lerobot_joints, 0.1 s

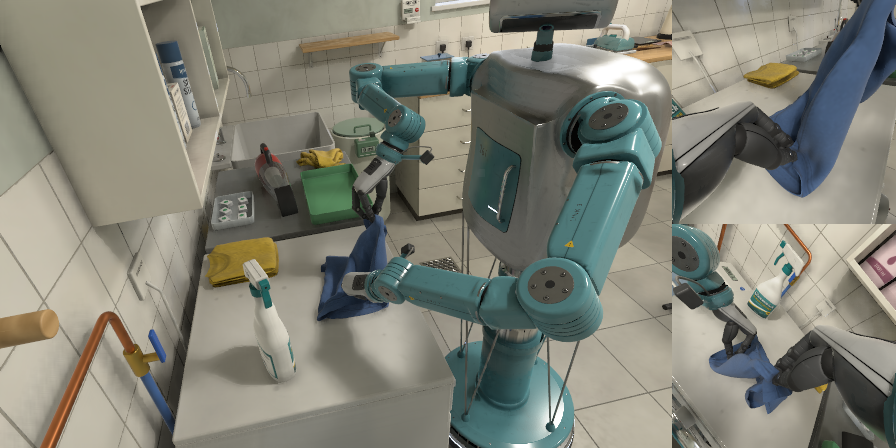R joints 95 23 -97 124 50 -82 90, 411 -14 1048, 0 0 -100, 97 26 0, 0, tips 13 41 125, 22 50 126, 6 53 125. L joints 58 43 -83 94 77 -29 25, 456 72 887, -26 -46 -85, -87 49 0, 0, tips 15 -39 125, 22 -50 125, 6 -49 126. Torso joints 374. Base. Camera 578 795 1555, -8 -84 -53, -98 16 -10
{"right_j1.pos": 95.3, "right_j2.pos": 23.2, "right_j3.pos": -97.1, "right_j4.pos": 123.6, "right_j5.pos": 49.6, "right_j6.pos": -82.4, "right_j7.pos": 90.1, "right_grip.pos": 0, "right_thumb_x.pos": 13.0, "right_thumb_y.pos": 40.7, "right_thumb_z.pos": 124.7, "right_index_x.pos": 21.9, "right_index_y.pos": 50.0, "right_index_z.pos": 125.6, "right_middle_x.pos": 5.8, "right_middle_y.pos": 52.9, "right_middle_z.pos": 125.0, "left_j1.pos": 58.1, "left_j2.pos": 42.5, "left_j3.pos": -83.0, "left_j4.pos": 94.3, "left_j5.pos": 77.2, "left_j6.pos": -28.5, "left_j7.pos": 25.1, "left_grip.pos": 0, "left_thumb_x.pos": 15.2, "left_thumb_y.pos": -38.7, "left_thumb_z.pos": 124.8, "left_index_x.pos": 22.0, "left_index_y.pos": -49.6, "left_index_z.pos": 125.5, "left_middle_x.pos": 6.0, "left_middle_y.pos": -48.9, "left_middle_z.pos": 125.5, "t1.pos": 373.6, "forward.pos": 0.0, "left.pos": 0.0, "turn_left.pos": 0.0}

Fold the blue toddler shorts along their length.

{"right_j1.pos": 95.3, "right_j2.pos": 23.4, "right_j3.pos": -97.1, "right_j4.pos": 123.7, "right_j5.pos": 49.6, "right_j6.pos": -82.3, "right_j7.pos": 90.1, "right_grip.pos": 0, "right_thumb_x.pos": 19.3, "right_thumb_y.pos": 75.3, "right_thumb_z.pos": 107.4, "right_index_x.pos": 18.1, "right_index_y.pos": 26.4, "right_index_z.pos": 113.0, "right_middle_x.pos": 5.2, "right_middle_y.pos": 42.3, "right_middle_z.pos": 119.5, "left_j1.pos": 58.2, "left_j2.pos": 42.7, "left_j3.pos": -83.0, "left_j4.pos": 94.4, "left_j5.pos": 77.3, "left_j6.pos": -28.6, "left_j7.pos": 25.1, "left_grip.pos": 0, "left_thumb_x.pos": 19.7, "left_thumb_y.pos": -72.7, "left_thumb_z.pos": 108.3, "left_index_x.pos": 17.6, "left_index_y.pos": -26.4, "left_index_z.pos": 113.4, "left_middle_x.pos": 5.0, "left_middle_y.pos": -38.2, "left_middle_z.pos": 119.5, "t1.pos": 373.7, "forward.pos": 0.0, "left.pos": 0.0, "turn_left.pos": 0.0}
